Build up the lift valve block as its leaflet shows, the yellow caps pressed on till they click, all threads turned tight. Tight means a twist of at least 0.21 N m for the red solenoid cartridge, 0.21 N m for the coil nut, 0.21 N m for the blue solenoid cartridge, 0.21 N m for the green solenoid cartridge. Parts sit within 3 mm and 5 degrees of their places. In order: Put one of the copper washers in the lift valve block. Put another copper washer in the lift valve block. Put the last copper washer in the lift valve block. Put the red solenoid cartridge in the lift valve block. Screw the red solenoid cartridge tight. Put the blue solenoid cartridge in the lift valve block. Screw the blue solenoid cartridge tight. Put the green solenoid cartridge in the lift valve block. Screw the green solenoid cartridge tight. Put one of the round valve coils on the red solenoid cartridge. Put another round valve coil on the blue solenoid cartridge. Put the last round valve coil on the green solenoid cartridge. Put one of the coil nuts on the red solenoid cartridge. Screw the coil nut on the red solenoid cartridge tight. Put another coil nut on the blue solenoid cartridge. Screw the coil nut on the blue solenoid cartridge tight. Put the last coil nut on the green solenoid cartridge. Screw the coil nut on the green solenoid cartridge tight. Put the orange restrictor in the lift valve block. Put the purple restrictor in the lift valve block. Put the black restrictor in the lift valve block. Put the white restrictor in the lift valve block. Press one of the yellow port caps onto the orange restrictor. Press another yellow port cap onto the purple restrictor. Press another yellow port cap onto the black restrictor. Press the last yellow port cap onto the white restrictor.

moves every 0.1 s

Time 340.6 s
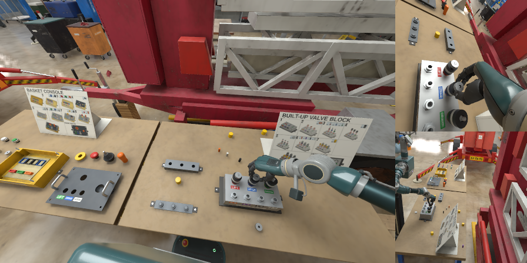C548 R564635305497600498425499567019t515528624i524562626m506562626r490541558l478540552e627556229

R499499499501490499500t499500500i499500500m500501500r500499501l500500501
R499499500501473499500t500499500i500501500
R499500500500464499500t500498500i500501500m500501500e498501524
R498500499500455499500t500498500i500501500m500502500
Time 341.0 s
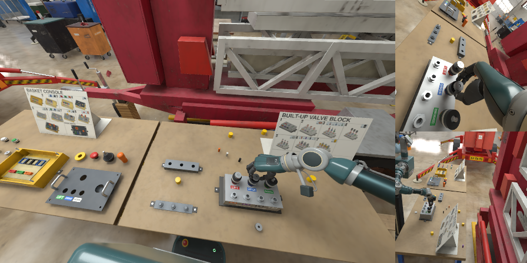C548 R564635305499600498405499531024t515526624i525565626m506565626r490540559l478540553e626557234

R497499499500449500500t500496500i500502500m500503500
R497499499500446500500t500497500i499505499m500505499r500500503l500500502e489504546
R498500499500445499500t500499500l501498503
R498499499500446499500l501498503
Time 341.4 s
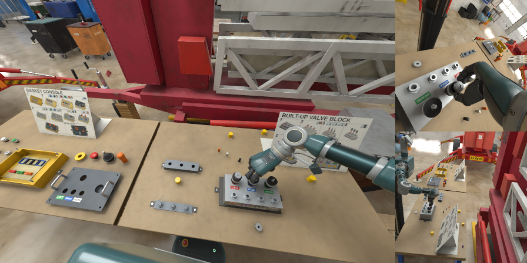C549 R564635304500600497412498453031t515523624i524570625m506570625r490540561l479539556e621559253

R498500498500446499500i500501500r500500502l501499503e481501544
R498500498500446499500i500499500r500500502
R499500499500446498500m500499500r500500502
R499500499500446498500r500500502l500500501e480497532
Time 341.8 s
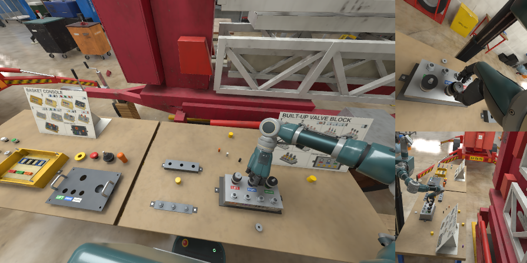C549 R564635304501600498472498404031t515524624i524569625m506570625r490540564l479538558e613559269

R499500499501445498500t500504500i500496500m501496500r500501502l500501502
R499499499501445498500t500505500i500495500m501496500e483494523
R499500499500454498500i500495500m500495500
R499500500500475499500t500499500i500495500m500495500
